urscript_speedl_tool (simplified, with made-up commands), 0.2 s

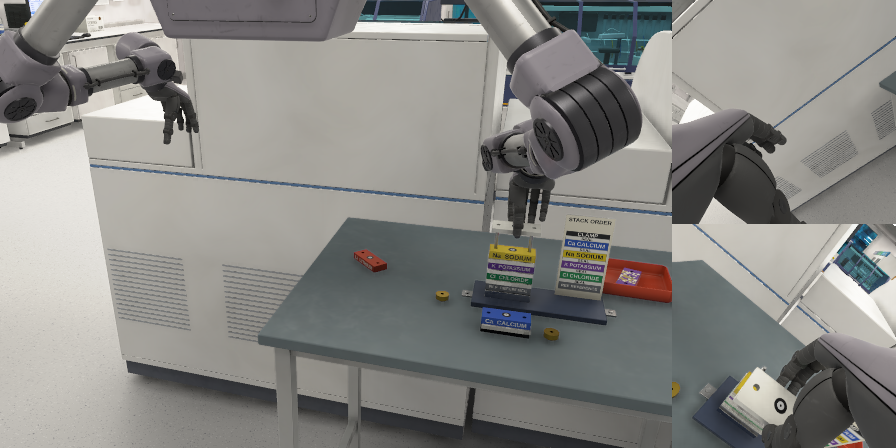R 345 442 1059, 0 100 0, 24 0 97, 39, tips 15 19 124, 23 74 125, 5 73 125, -13 73 121, -33 68 110. L -372 339 1390, 0 100 0, -27 0 -96, 96, tips 15 12 123, 26 -105 124, 5 -106 125, -16 -106 122, -40 -102 103. Base. Camera 628, 0 38 92, 100 1 0

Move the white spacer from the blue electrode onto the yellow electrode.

right: speedl(in_tool([-0.004, 0.131, -0.036, 0.00, 0.00, 0.00]), a=5)
right: rq_move(194)
right: set_thumb([0.014, 0.102, -0.055])
right: set_index([-0.005, -0.053, -0.021])
right: set_middle([0.000, -0.032, -0.010])
right: set_ring([0.000, -0.012, -0.002])
right: set_little([0.000, 0.000, 0.000])
left: speedl(in_tool([0.000, 0.000, 0.000, 0.00, 0.00, 0.00]), a=5)
left: rq_move(0)
left: set_thumb([0.000, 0.000, 0.000])
left: set_index([0.000, 0.000, 0.000])
left: set_middle([0.000, 0.000, 0.000])
left: set_ring([0.000, 0.000, 0.000])
left: set_little([0.000, 0.000, 0.000])
set_base([0.000, 0.000, 0.00])
